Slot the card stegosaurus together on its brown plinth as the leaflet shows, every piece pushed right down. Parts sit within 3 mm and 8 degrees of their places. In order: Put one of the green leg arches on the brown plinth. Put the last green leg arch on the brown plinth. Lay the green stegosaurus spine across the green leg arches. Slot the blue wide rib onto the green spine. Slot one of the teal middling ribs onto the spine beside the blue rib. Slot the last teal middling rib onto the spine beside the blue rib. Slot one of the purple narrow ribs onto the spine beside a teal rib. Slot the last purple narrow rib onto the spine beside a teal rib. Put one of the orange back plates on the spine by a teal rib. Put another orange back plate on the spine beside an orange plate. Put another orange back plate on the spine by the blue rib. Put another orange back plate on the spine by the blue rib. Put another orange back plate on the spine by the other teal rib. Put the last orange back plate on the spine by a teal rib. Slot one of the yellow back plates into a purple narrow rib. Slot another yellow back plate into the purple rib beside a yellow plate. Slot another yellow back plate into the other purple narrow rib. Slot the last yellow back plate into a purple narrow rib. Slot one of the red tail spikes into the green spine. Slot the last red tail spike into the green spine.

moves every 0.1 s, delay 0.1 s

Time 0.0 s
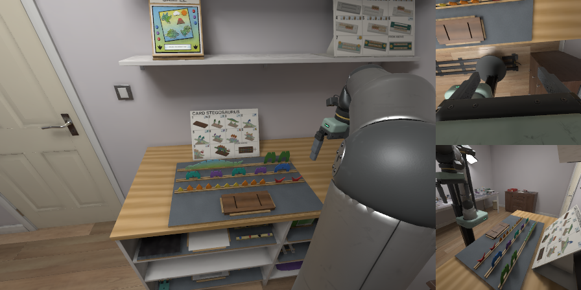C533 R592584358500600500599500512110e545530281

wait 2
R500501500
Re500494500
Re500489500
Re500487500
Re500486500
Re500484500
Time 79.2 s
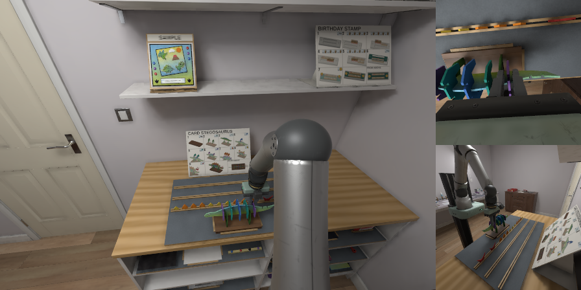C533 R543666377500600500599500512015e539543313

R487466502500491500500
R474470504500483500500
R462481505500477499500
R454492506499474499500
R451500507499473500500
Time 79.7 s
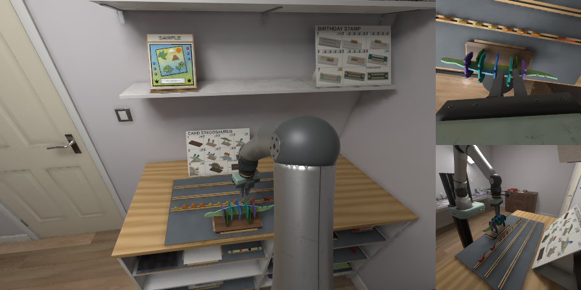C533 R526653380501600500589499545015e535540308

R451505507500474501500
R451508507500474500500
R451512506500473500500
R451514507500473501500
R451515507500473501500
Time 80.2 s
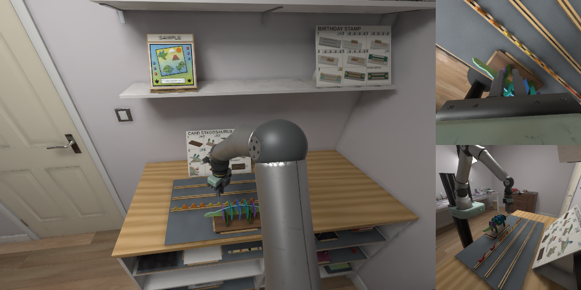C533 R499658383500600500555500584015e527546317

R451517507500474500500
R451519506501474500500
R453521506501473500500
R455522506500474500500
R458523506500477501500
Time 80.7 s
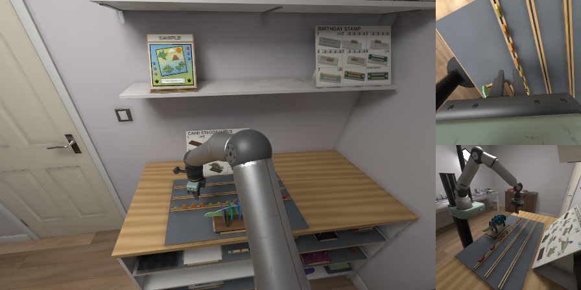C533 R472669387501600500506500600015e517559328

R464523505500483501500
R473521504500490500500
R483518502501496500500
R493513501501499500500
R498507500
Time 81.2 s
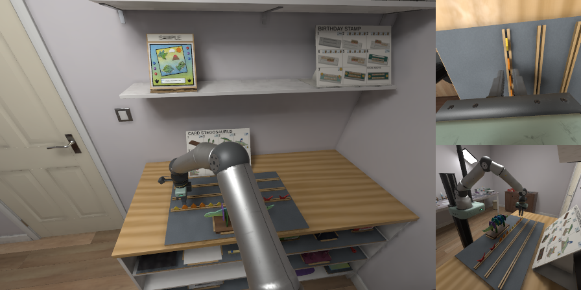C533 R459680389501600500488500599015e509569334

R499503500
R500501500
hold
hold
R500505500
R500511500
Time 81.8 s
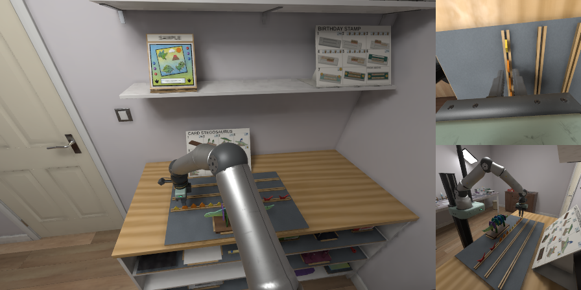C533 R459682389500600500488500599015e508570335

R500515500
R501515500
R501511501
R501507501
R500503500
